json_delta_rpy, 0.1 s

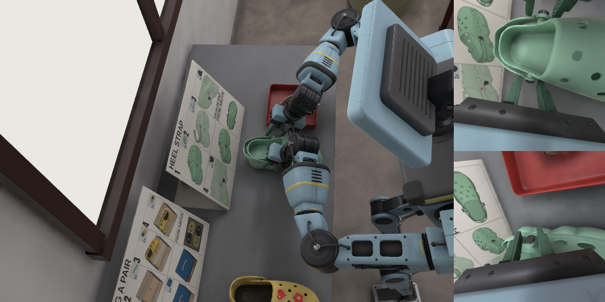R 506 -242 67, 51 6 -86, -86 8 -51, 30. L 516 -119 68, 48 -19 -86, -86 12 -50, 30. Base. Camera 475 583 1341, 13 -51 -85, -99 -3 -13

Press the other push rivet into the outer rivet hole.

{"right": {"position": {"x": -0.4, "y": -0.8, "z": 0.9}}, "left": {"position": {"x": -0.2, "y": 0.9, "z": 0.8}}}
